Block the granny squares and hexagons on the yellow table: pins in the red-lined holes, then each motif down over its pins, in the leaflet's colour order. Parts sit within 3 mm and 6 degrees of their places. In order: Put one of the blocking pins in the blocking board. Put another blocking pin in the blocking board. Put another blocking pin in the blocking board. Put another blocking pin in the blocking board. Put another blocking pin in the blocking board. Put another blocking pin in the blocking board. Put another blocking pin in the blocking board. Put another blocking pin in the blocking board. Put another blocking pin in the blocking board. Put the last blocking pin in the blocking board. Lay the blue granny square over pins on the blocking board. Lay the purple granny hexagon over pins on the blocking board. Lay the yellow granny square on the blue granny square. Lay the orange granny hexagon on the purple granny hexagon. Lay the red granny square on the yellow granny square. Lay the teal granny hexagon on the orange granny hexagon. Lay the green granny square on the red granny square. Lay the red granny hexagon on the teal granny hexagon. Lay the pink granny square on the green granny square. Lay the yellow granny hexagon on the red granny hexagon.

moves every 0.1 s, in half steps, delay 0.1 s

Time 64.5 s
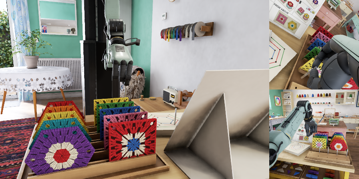C512 R492534435499600499520500402000t522544628i525566631m508552585r487549576e471518539

R605532450499478498500
R601534452499480498500
R591532458499482498500
R567524469499486498500
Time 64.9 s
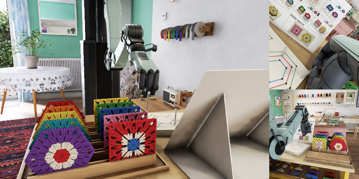C512 R517542424499600501536501407000t522544628i525566631m508552585r487549576e476517527

R546518480499492496500
R523518489497496497500
R509520496
R502516499
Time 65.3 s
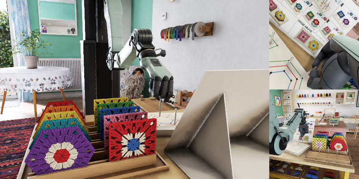C512 R525546420499600500542500409000t522544628i525566631m508552585r487549576e479516521

R500512500
hold
hold
hold
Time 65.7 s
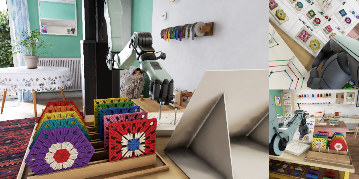C512 R526548420500600500541500409000t522544628i525566631m508552585r487549576e479516522

R501504502
R501510504
R501514504
R501514504
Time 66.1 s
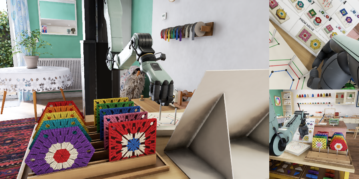C512 R526549420500600500541500409000t522544628i525566631m508552585r487549576e479516523

R500514500
R500512496
R500508494
R499508496
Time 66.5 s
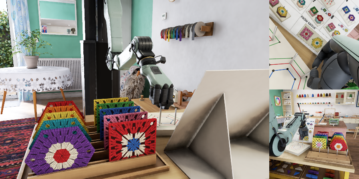C512 R526553420500600500541500409000t522544628i525566631m508552585r487549576e478516523

R499508498
R500508500
R499510503
R498512505
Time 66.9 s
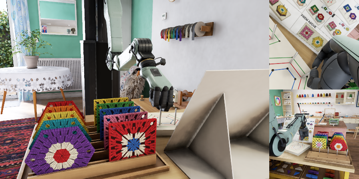C512 R526555420500600500541500409000t522544628i525566631m508552585r487549576e478516523

R497510508
R497508508
R498506505
hold
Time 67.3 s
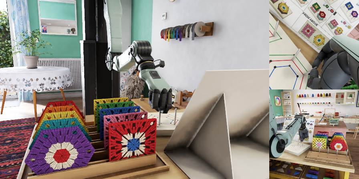C512 R525557421500600500541500409000t522544628i525566631m508552585r487549576e478517525

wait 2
Rt500501500
R500502500t500499500i500499500
Ri500501500
hold
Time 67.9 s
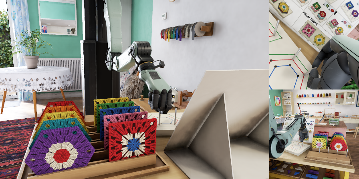C512 R525557421500600500541500409000t522543628i525566631m508552585r487549576e477517525

Rt500499500i500502500
Rt500498500i500502500
Rt500496500i499504500
Ri499506500m500500502r500499502
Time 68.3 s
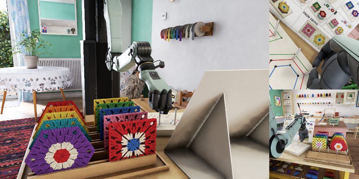C512 R525557421500600500541500409000t522541628i525568631m508552585r487549576e477517525

Rt500499500m500500503r500499503
R500496500i500502500
R500484500m500500502r500500502
R496460501m500500502
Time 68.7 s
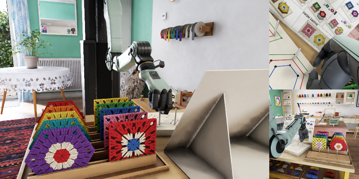C512 R525557421500600500541500409004t522539628i524573631m508552588r487548578e477517525

R487428510500502500500
R469414521502504499500
R446426538503510501500
R420452553503516501500
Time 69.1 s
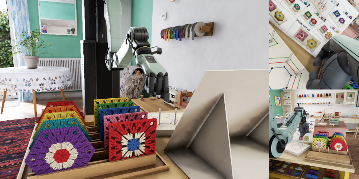C512 R520541424500600499539499408004t522540628i524573631m508552590r487549579e477517525

R396486562500520500500
R382508559501522502500
R382516544503524501500
R388520520503526501500
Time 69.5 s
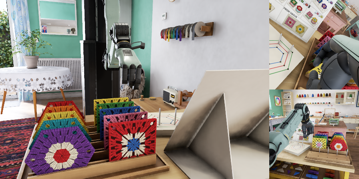C512 R497538437501600499524499403004t522540628i524573631m508552590r487549579e471518540

R398522497501526502500
R413522480501522502500
R430528474501518504500
R447528476501514504500
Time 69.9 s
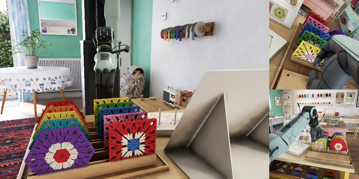C512 R478542437501600500509499400004t522540628i524573631m508552590r487549579e471518546

R469522482501510502500
R486514491
hold
hold
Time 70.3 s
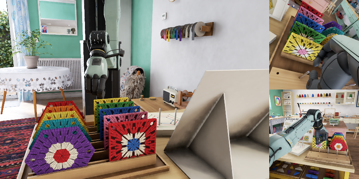C512 R470547433500600501501501400004t522540628i524573631m508552590r487549579e471518543

R500500500
hold
R500502500
R500506500500502500500
R499514498
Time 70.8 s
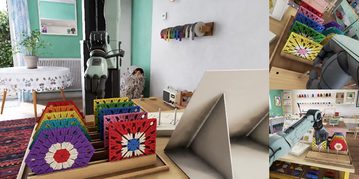C512 R470547433500600500501500400004t522540628i524573631m508552590r487549579e471518544

R499528498
R499536498498500501500
R499536498
R500530500
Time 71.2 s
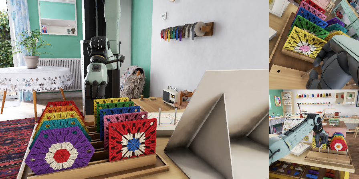C512 R470554432500600500500500400004t522540628i524573631m508552590r487549579e471518545

R500518500
R500508500
hold
hold
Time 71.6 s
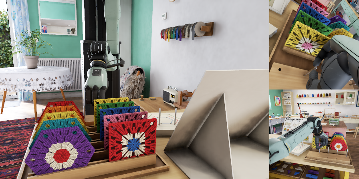C512 R470557432500600500500500400004t522540628i524573631m508552590r487549579e471518546

Ri500499500
Rt500504500i500495500
hold
Rt500504501i501495500
Rt500503501i501495500
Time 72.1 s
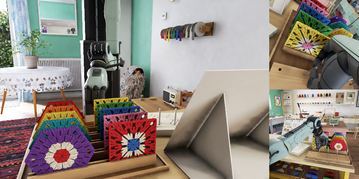C512 R470557432500600500500500400000t522543628i524569631m508552590r487549579e471518546

Rt500503500i501495500
Rt500500499i500499499
Ri500499498m500500498r500500499
Rt501501499m500500497r500500498
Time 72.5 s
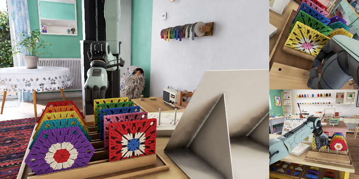C512 R470557432500600500500500400000t522544629i525566631m508552590r487549579e471518546

Rt500502499m500500497r500500497
Ri500498500m500500497
hold
hold
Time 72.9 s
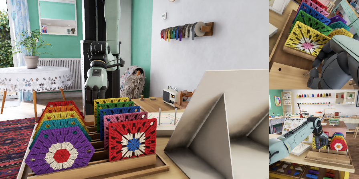C512 R470557432500600500500500400000t522544628i525566630m508552586r487549577e471518546

R500490500
R500474500
R500444500
R502418499
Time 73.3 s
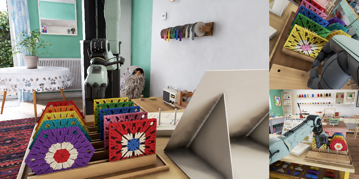C512 R470555432500600499500499400000t522544629i525566631m508552585r487549576e471518546

R508408499500498500500
R522416500502494499500
R545446500502490499500
R569476501503484501500
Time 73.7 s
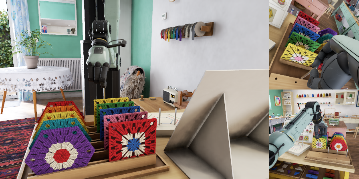C512 R473535432500600499503499400000t522544628i525566631m508552585r487549576e470518539

R592500500501478502500
R608514501500476500500
R615520502501474497500
R619522503501472497500
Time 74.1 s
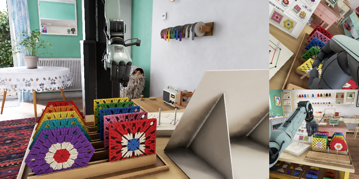C512 R494535432498600500519500402000t522544628i525566631m508552585r487549576e472518537

R621522502501472497500
R623520501499472498500
R621520502499472498500
R617520502500472496500
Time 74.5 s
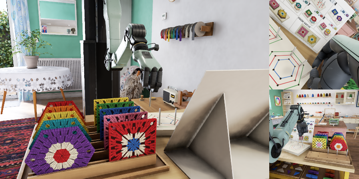C512 R521540433498600500540501408000t522544628i525566631m508552585r487549576e475518532

R606518501500474496500
R591516501499478498500
R565512502499484498500
R539510502499490496500
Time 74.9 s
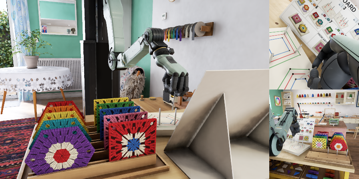C512 R543544433498600500555501417000t522544628i525566631m508552585r487549576e481516525

R520514501
R506520500
R500516500
R500510500
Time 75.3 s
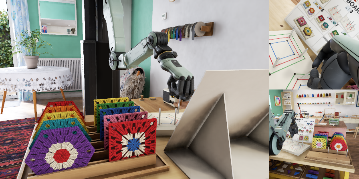C512 R547547433500600500558500418000t522544628i525566631m508552585r487549576e482516525

hold
hold
hold
R500504500
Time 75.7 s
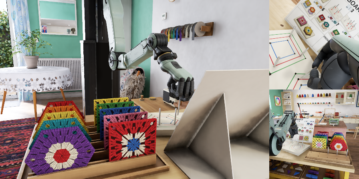C512 R547548434500600499558500418000t522544628i525566631m508552585r487549576e482516525

R502510499
R503516501
R503516501
R500514500
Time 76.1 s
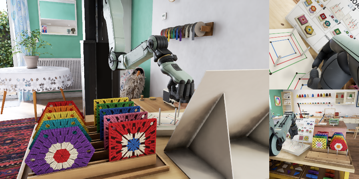C512 R547551434500600500558500418000t522544628i525566631m508552585r487549576e482516526

R499510498
R500508496
R500508494
R500510496
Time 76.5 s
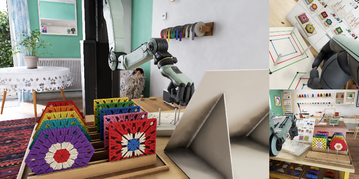C512 R547553433500600499558500418000t522544628i525566631m508552585r487549576e481516526

R500510500
R498510505
R497510508
R495510510
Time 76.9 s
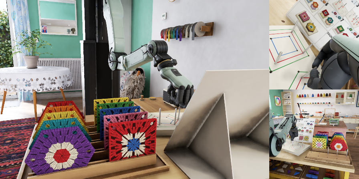C512 R547556433500600499558500418000t522544628i525566631m508552585r487549576e481516526

R495510510
R496506506
hold
hold
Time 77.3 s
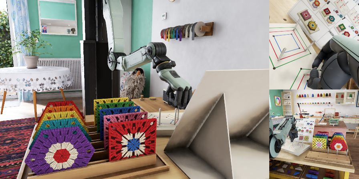C512 R546557435500600499558500418000t522544629i525566631m508552585r487549576e480517528

hold
R500500500t500501500i500499500
R500502500t500499500i500499500
Ri500501500
hold
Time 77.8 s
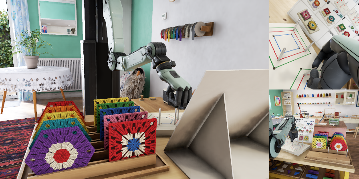C512 R546558435500600499558500418000t522544629i525566631m508552585r487549576e480517528

Rt500499500i500502500
Rt500498500i500502500
Rt500495500i499505500
Rt500496500i499506500m500500502r500500502
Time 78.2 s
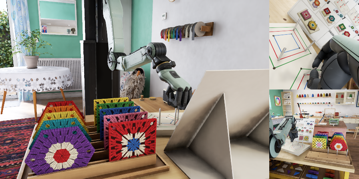C512 R546558435500600499558500418000t522542629i525567631m508552585r487549576e480517528

Rt500499500m500500503
R500494500t501501500r500500503
R500484500i500500499m500500503
R496468501
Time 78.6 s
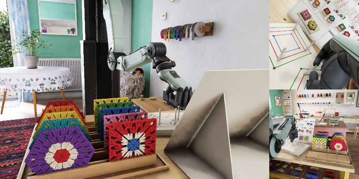C512 R546557435500600499558500418005t522539629i524573631m508552588r487548579e480517528

R490446502503502501500
R474440506502506499500
R451456513500510500500
R426476520501514502500
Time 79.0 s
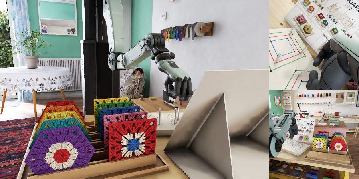C512 R543547435500600500556500417004t522540629i524573630m508552590r487548580e480517528

R403490525501520502500
R386498527500524500500
R376502523501526502500
R374502517503528501500
